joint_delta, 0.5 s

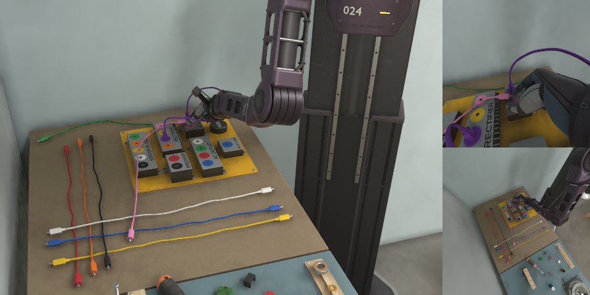R joints 34 -4 147 100 5 -15 35, -61 -435 50, -1 -71 -71, -100 1 -1, 9, tips 13 24 105, 13 55 106, 5 37 62, -9 34 55, -18 33 50. Torso joints 850. Base. Camera 1222 -39 829, -81 -20 -55, -23 97 -1

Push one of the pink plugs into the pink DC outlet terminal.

R561510500670466379490500t500500500i500499499m500500500r500500500l500500500 B500500500
